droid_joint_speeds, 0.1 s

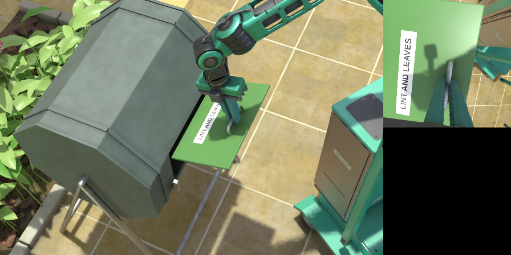R joints -58 35 18 88 4 70 127, 428 512 415, -22 -15 -96, -80 -53 26, 9. Camera -316 1002 1822, 47 -22 -85, -51 -86 -6

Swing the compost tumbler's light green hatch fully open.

[0.00, -0.03, 0.01, -0.06, 0.01, 0.09, 0.00, 0.69]
